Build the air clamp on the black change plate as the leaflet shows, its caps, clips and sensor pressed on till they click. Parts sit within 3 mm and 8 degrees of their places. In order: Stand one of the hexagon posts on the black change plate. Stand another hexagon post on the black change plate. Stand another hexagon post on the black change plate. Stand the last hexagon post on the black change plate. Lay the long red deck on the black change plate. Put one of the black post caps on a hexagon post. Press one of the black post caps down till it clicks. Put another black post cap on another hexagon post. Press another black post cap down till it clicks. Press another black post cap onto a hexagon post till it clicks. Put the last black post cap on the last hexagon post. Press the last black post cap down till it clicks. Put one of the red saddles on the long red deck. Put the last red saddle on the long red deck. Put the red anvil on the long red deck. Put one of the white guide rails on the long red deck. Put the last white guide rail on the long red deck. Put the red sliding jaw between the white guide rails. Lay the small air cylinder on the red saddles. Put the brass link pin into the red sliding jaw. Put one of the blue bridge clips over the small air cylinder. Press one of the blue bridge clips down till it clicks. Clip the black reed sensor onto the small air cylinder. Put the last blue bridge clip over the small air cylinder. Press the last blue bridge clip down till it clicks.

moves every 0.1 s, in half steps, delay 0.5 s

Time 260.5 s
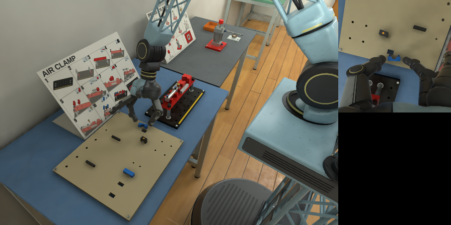C543 R479663413490594467405500530043t500465676i530625656m500532678r470625657e537495432

hold
hold
Rt500503500m500496500
Rt500505500m500495500
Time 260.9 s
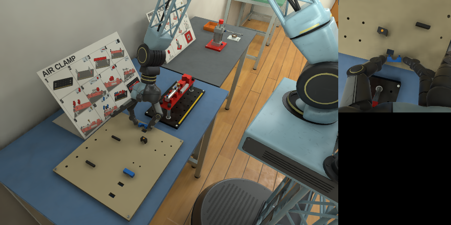C543 R479666414490594467405500530044t500465676i530625657m500533678r470624658e536497433

Rm500495500
Rt500505500m500495500
Rt500502500m500499500
Rt500503499i500499501m500495498r500500499
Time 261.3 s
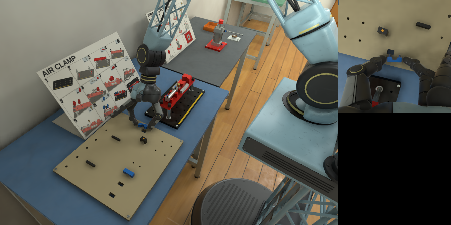C543 R479666414490594467405501530043t500465676i530625657m500532678r470624658e535497433

Rt500506498i500495505m500491497r500496503
Ri500491508m500492498r500492506
Ri500491507r500493506
Ri500492506r500496503
Ri500492506r500498501
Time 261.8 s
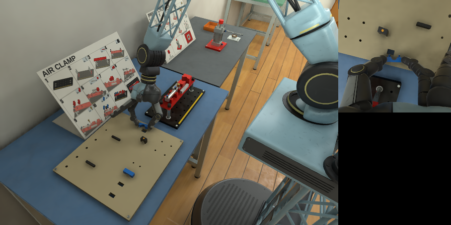C543 R479666414490594467404501530037t500467676i530625657m500528678r470623658e535497433

Ri500492505r500498501
Ri500492505r500496502
R500500500r500494503
R500498500i500494503r500494504
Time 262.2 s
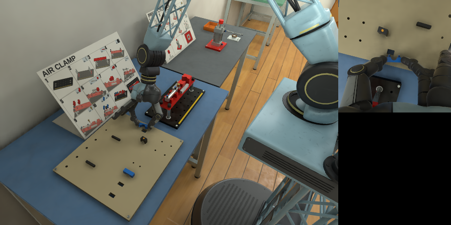C543 R479667413490594467404501530035t500468675i530615665m500527678r470612667e535497433

R500492500t500505499m500494498r500494504
R500484500t500503500i500497501m500497499r500497502
R500484500i500503498r500502498
Ri500506497r500505496
